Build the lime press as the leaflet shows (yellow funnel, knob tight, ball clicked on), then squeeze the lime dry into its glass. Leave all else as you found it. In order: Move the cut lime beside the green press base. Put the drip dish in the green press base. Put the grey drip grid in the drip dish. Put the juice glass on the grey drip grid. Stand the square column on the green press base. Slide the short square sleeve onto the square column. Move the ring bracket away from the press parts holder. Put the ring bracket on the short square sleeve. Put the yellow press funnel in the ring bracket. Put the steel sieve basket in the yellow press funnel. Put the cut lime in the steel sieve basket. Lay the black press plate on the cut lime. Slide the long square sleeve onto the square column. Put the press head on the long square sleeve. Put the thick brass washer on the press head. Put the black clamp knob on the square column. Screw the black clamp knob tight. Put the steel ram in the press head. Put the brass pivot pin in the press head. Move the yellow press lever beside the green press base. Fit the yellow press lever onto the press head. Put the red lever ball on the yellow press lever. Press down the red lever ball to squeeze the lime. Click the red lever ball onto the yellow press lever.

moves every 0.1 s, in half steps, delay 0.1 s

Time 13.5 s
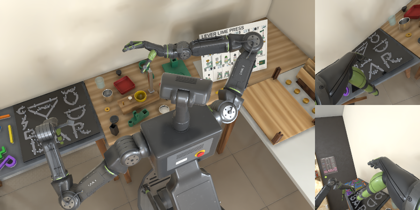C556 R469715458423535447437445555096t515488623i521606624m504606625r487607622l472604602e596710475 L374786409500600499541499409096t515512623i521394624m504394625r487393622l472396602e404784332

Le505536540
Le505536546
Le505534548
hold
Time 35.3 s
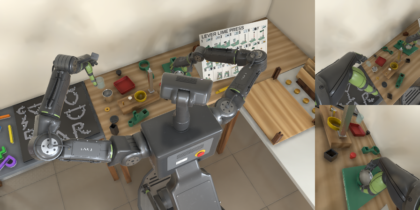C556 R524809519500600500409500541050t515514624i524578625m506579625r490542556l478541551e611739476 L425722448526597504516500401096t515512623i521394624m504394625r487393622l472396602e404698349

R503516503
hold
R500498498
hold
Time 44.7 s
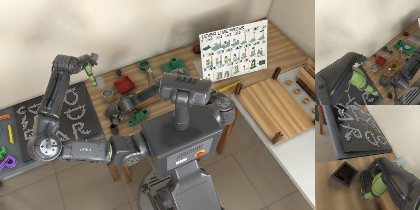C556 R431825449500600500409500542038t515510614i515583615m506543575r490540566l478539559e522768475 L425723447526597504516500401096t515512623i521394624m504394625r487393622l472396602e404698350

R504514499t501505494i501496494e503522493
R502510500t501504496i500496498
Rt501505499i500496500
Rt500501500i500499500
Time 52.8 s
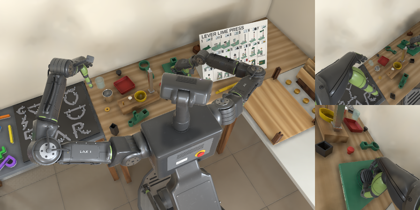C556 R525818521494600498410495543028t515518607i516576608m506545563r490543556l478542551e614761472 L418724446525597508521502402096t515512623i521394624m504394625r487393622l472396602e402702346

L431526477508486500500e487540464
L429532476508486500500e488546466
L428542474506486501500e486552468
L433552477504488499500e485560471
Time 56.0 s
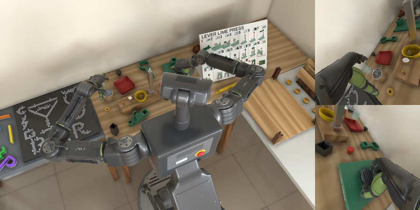C556 R525818521494600498410495543028t516518607i516576608m506545563r489543556l478542551e614761472 L420786475503598520484520403096t515512623i521394624m504394625r487393622l472396602e386756373

Lm502500500r502561474l505549500
Li502500500r502555453l507562474
Lr504531452l505544455
Lr502506471l503515461
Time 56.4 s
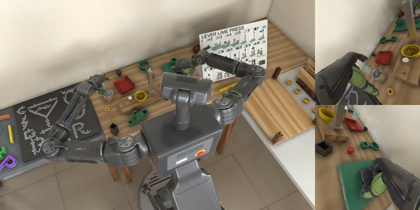C556 R525818521494600498410495543028t516518607i516576608m506545563r489543556l478542551e614761472 L420786475503598520483520403096t515512623i523395624m506394625r489453597l475445602e386756373

Lr500501488l501500480
Lr500500495
Rt500504500i500495499 L496502507t500490501i500508501m500511500r500500497l501500496
R500498498500500502500t500501500i500499500 L487512530t500488501m500512500
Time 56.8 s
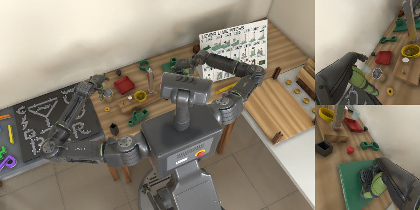C556 R525818521494600498410495543028t516518607i516576608m506545563r489543556l478542551e614761472 L420786475503598520484520403096t515512623i524395624m506394625r490460568l479461562e386756372

R498500499t500498500i500502500 L477524551t500493501i500507501m500505500
Rt499496502i499504503 L472530564502500500500t500498500i500502500m501500500
R500498498t499495504i499505504 L468532571t500491501i500505501m500505500r500500499l500500499
L466532574t500498500i500502500m500503500r499500500l500501500
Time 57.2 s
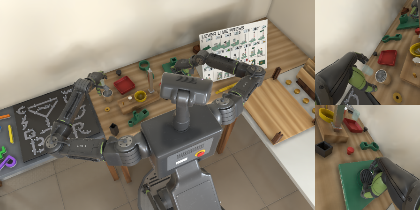C556 R525818521493600498410494543030t515517607i516578608m506545563r489543556l478542551e614761472 L416791485503598520483520403084t515503624i524403626m506403625r490460566l479461560e388759380

R503486497t500495504 L470530571502500500500t500486501i499507501m500507500r500500499l500500499
R506456499 L472528566t500503499i500500499m500499500r500500501l500500501
R508424492500506502500t500497502m500500501r500500501l500500501 L476524555
R511408477499516504500t501500500m500499505r500499502l500499504 L482514537
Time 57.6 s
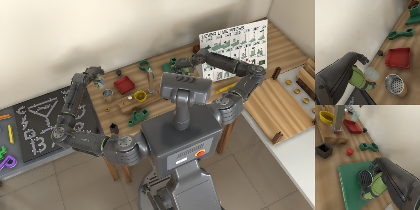C556 R525813521493600498410495543037t515512611i515582612m506545563r489543556l478542551e614760472 L409799501504598520483520404069t515493625i523409626m506408625r490460565l479461559e392764394

R512404462497524505500t500501499m500498507r500498506l500499503 L490506519
R514402456495530505500m500498508r500499504l501498505 L495500505
R514404454493532506500m500500506l500500503
R514406454493534506500m500500504r501498503l500500503e521468483
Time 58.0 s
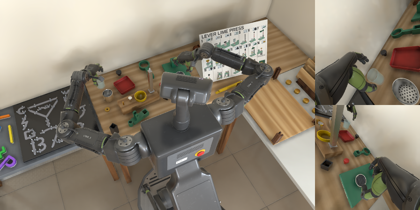C556 R527793514490599498419493558035t515512611i515582612m506543570r490541561l478540555e621753468 L406801507504598520483521404079t515500624i524406625m506406625r490460566l479461560e395765399

R514406454493534506500r501498503l500500502e510468489
R512406454493532506500m500500501r500499503e505472497
R512406454493532506500m500500501r500501503l501499502
R514404454493534506500
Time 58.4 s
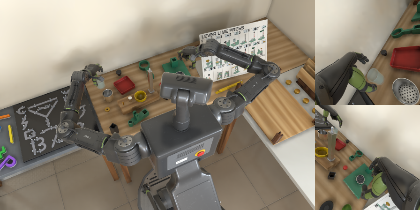C556 R530772505485599497437493577035t515512611i515582612m506543573r490539564l478540558e624746465 L406802507503598521483521404079t515500624i524406625m506406625r490460566l479461560e395765399

R514406454491532504500
R511406452491532504500
R511406452493532506500
R513404452493532506500
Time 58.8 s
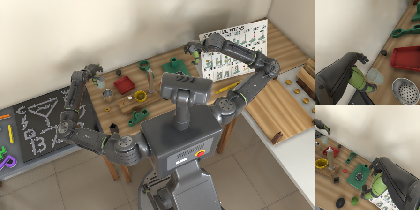C556 R533752495480598496459495591035t515512611i515582612m506543574r490540566l479539559e622741467 L406802507503598521483521404079t515500624i524406625m506406625r490460566l479461560e395765399

R513406452493532504500e464442523
R510410455493530504500e471428509
R509422461493526504500e479430497
R508444471495520503500e488446491
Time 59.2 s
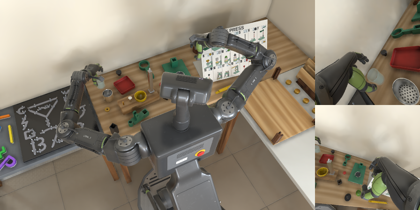C556 R536731485475597498483498598035t515512611i515582612m506543574r490540566l479539559e615728471 L406802507503598521483521404079t515500624i524406625m506406625r490460566l479461560e395765399

R504466483497510503500e494466491
R502484491498504500500
hold
hold
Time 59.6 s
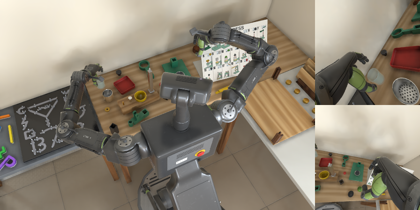C556 R537723481473596498493500600035t515512611i515582612m506543574r490540566l479539559e614720469 L406801507503598521483521404079t515500624i524406625m506406625r490460566l479461560e395765399

hold
hold
L496516501t500493500i500506500m500505500
L493534504498500500500
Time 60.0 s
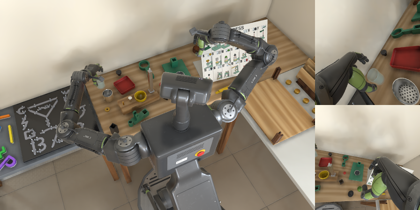C556 R537723481474596498493500600035t515512611i515582612m506543574r490540566l479539559e613720469 L406802507503598521483521404079t515500624i524406625m506406625r490460566l479461560e395765399

L495540505t500493500i500506500m500505500
L497536507t500494500i500506500m500505500
L499528504t500494500i500506500m500505500
L500520502t500495500i500506500m500505500
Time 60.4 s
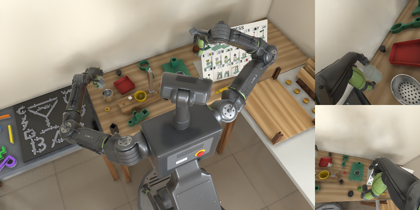C556 R537723481474596498493500600035t515512611i515582612m506543574r490540566l479539559e613720469 L405811508503598520483520403062t515491624i524415625m506413625r490460566l479461560e397768400

L500510500t500496500i500505500m500505500
Lt500496500i500505500m500505500
Lt500496500i500505500m500505500
Lt500496500i500505500m500505500
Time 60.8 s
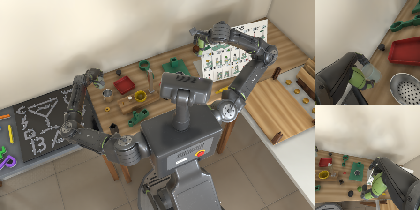C556 R537723481474596498493500600035t515512611i515582612m506543574r490540566l479539559e613720469 L405813509503598520483520403051t515486624i524421625m506419625r490460566l479461560e397769401

Lt500501500i500499500m500505500
Lm500502500
Lt500492500i499504500m500503499r500500499l500500499
Lt501482498i499509499m500506498r500500497l501500497
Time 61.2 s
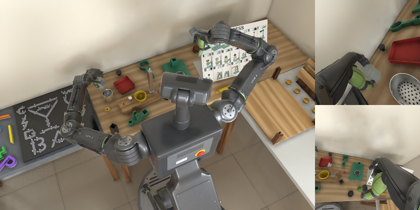C556 R537723481474596498493500600035t515512611i515582612m506543574r490540566l479539559e613720469 L405813509503598520483520403051t515487624i524421625m506422626r490460566l479461560e397769401

Lt501476496i499512498m500509497
Lm500510498r500500497
L501494498t502477496i499512499m500511498r500500497l501500497e498494499
L501470498r500500497e494482501
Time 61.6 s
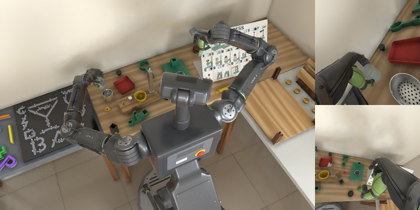C556 R537723481474596498493500600035t515512611i515582612m506543574r490540566l479539559e613720469 L405813509503598520483520403046t515484624i524423625m506423625r490460563l479461557e397769401

L504440499m500511497r500500497e492472502
L520422499i499511498r500500497l500500498
L539416499
L552412502r500499497l500500498
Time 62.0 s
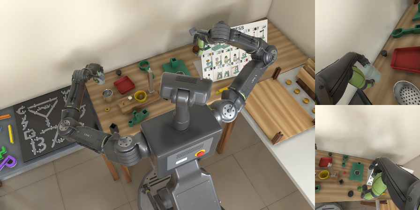C556 R537723481474596498493500600035t515512611i515582612m506543574r490540566l479539559e613720469 L408800509503598520483520403046t515485625i524423626m506423625r490460559l479461554e396764401

L559414505
L564416503
L569420504500502498500t502477495r499499499l500499499
L579430504e513462530
